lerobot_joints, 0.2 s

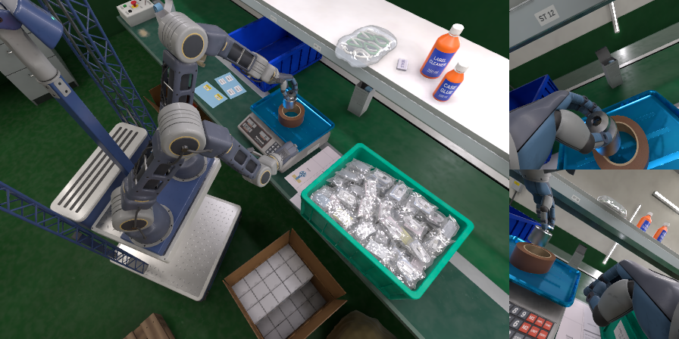R joints -39 34 -2 121 142 51 -142, 571 298 190, 1 62 -79, 58 64 51, 0, tips 18 37 68, 15 41 104, 5 36 62, -8 34 56. L joints 58 16 -4 123 94 15 -71, 502 531 232, 40 -14 -90, -33 -94 0, 27, tips 11 -18 104, 20 -61 105, 5 -56 104, -8 -36 47. Torso joints 487. Camera 706 -288 1036, -23 46 -86, 93 37 -5
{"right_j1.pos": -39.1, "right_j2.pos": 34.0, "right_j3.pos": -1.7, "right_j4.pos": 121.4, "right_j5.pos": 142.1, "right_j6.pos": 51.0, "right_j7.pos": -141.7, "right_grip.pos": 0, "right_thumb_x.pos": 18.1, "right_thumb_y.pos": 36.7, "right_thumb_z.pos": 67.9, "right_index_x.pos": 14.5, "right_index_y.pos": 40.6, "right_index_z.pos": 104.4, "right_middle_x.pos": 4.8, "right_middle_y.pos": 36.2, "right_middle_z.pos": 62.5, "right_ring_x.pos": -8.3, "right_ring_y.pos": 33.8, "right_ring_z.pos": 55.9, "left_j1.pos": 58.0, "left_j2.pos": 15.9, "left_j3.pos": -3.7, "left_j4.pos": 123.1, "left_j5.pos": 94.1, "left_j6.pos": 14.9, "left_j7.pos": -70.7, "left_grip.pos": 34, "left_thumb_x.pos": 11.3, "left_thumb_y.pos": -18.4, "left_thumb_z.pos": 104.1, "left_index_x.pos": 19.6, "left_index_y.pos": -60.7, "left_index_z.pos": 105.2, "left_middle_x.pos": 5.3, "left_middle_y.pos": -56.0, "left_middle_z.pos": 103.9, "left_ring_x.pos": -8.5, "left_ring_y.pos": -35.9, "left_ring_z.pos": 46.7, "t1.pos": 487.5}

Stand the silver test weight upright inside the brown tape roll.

{"right_j1.pos": -39.1, "right_j2.pos": 34.0, "right_j3.pos": -1.7, "right_j4.pos": 121.4, "right_j5.pos": 142.1, "right_j6.pos": 51.0, "right_j7.pos": -141.7, "right_grip.pos": 0, "right_thumb_x.pos": 18.3, "right_thumb_y.pos": 37.0, "right_thumb_z.pos": 68.4, "right_index_x.pos": 14.0, "right_index_y.pos": 40.4, "right_index_z.pos": 105.0, "right_middle_x.pos": 4.8, "right_middle_y.pos": 36.2, "right_middle_z.pos": 62.4, "right_ring_x.pos": -8.2, "right_ring_y.pos": 33.9, "right_ring_z.pos": 56.1, "left_j1.pos": 57.3, "left_j2.pos": 15.9, "left_j3.pos": -3.3, "left_j4.pos": 122.9, "left_j5.pos": 93.1, "left_j6.pos": 14.8, "left_j7.pos": -69.8, "left_grip.pos": 16, "left_thumb_x.pos": 19.0, "left_thumb_y.pos": -57.3, "left_thumb_z.pos": 85.1, "left_index_x.pos": 17.0, "left_index_y.pos": -37.0, "left_index_z.pos": 97.2, "left_middle_x.pos": 5.1, "left_middle_y.pos": -42.3, "left_middle_z.pos": 98.6, "left_ring_x.pos": -8.4, "left_ring_y.pos": -35.2, "left_ring_z.pos": 47.2, "t1.pos": 487.8}
